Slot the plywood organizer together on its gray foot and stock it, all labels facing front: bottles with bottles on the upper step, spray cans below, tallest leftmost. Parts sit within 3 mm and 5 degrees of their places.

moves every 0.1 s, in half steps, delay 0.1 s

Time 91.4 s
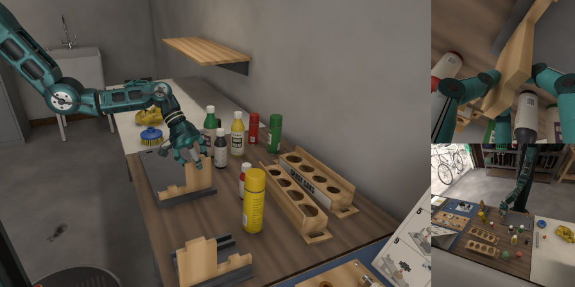C528 R484624448532594510462503593022t500489654i520511652m479512653e394566446

Rt500514493i501500500m501500500
R498504500t500505498
Rt500499500m499500500
Rt500499500
R500502500t500499500i501501500m498501500
R502498500t500499499i502501500m498501500
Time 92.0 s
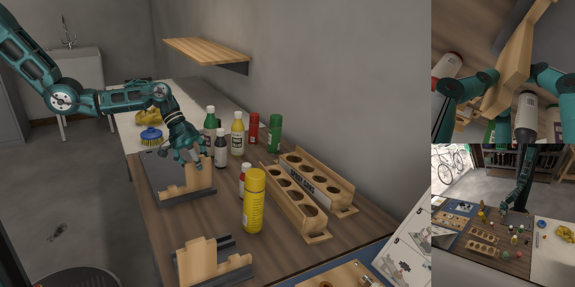C528 R484625448533594510462503593025t500486655i521512652m478513653e394566446

R502494500t500494499i505503500m495503500
R500476500t500482498i511506500m491505500
R500454500t500480498i514508500m488507500
R500432500t500480499i516509500m485508500
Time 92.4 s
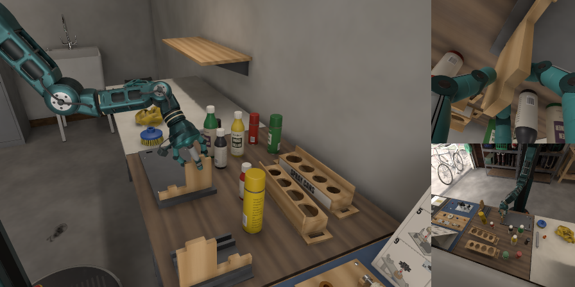C528 R484623448533594510462503593037t500479654i526515653m474515653e394566446

R496418498500502502500i510506500
R474422485500504506500i504502500m495503499
R449440471502506512500i499500500m500500499
R425474458502508518500i497498500m503498500
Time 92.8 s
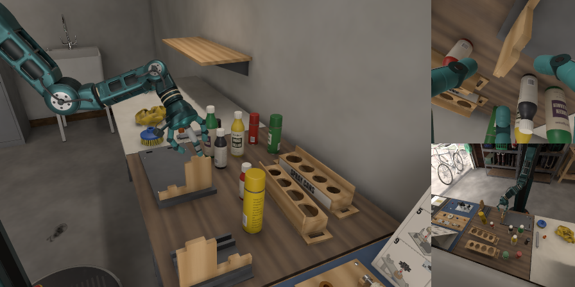C528 R481606447531595509464503593071t500460653i539523653m460523653e394566446

R411500452501508522500i496498500m504498500
R409506452502510520500
R417498456502510516500
R435498466500508512500
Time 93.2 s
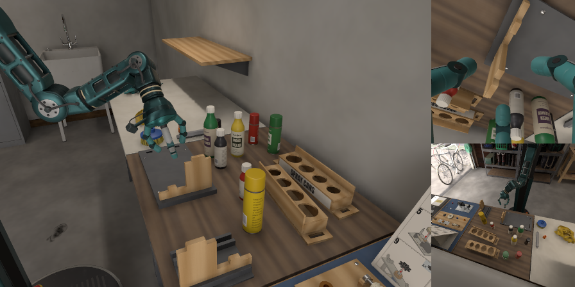C528 R464603437519598509470497595066t500459653i536521653m464521653e386570442

R455502477500506510500
R476502489
R492500496
hold
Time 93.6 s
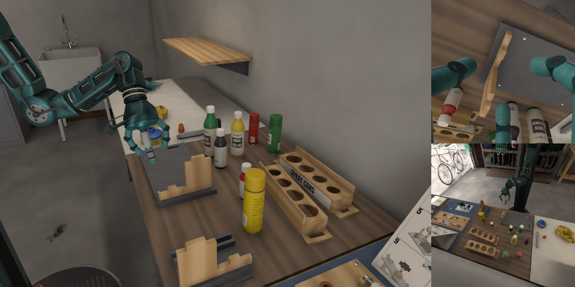C528 R453603432513599509475495597065t500459653i536521653m464521653e381572440

R500502500
hold
hold
B501500497
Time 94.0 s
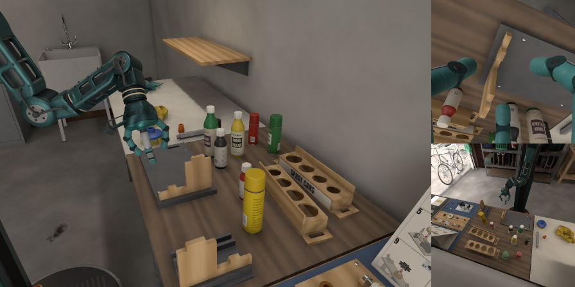C528 R453603432513599509475495597065t500459653i536521653m464521653e381572440

B504500489
B509500478
B514500466
R504502500 B519499455
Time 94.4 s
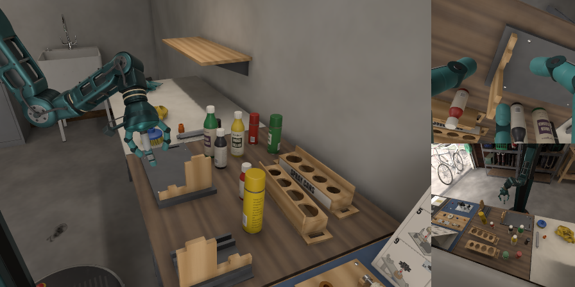C528 R455603428513599508479495598065t500459653i536521653m464521653e383572439

B522499446
B526499439
R502500498 B528498432
B530498426
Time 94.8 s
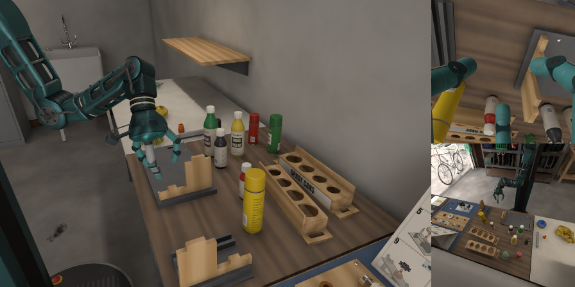C528 R462603412514599506496495600065t500459653i536521653m464521653e392572436

R500500498 B531498424
R499500498 B532498424
R499500498500502500500 B532498423
B531498425
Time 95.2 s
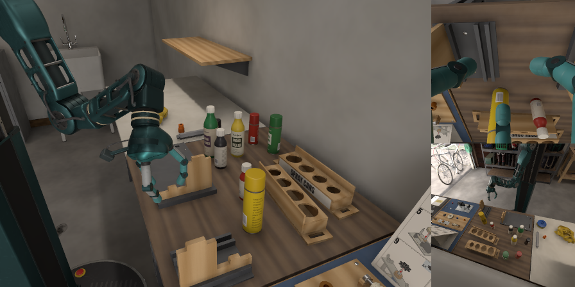C528 R468603388515599502519495598065t500459653i536521653m464521653e405572428

B530498429
B527498435
R500500500 B524498443
B520499452
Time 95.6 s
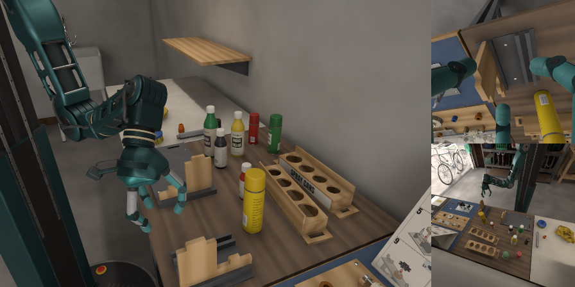C528 R468603365515599499540495591065t500459653i536521653m464521653e415572418

B516499463
B512499473
R500498503 B507499484
R500498503500498500500 B504500495
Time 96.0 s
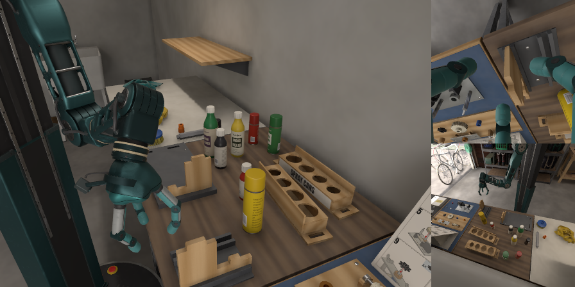C528 R467603355515599497550495587065t500459653i536521653m464521653e420572411

B510500503
R499500501 B524500507
B539500512
B549500516
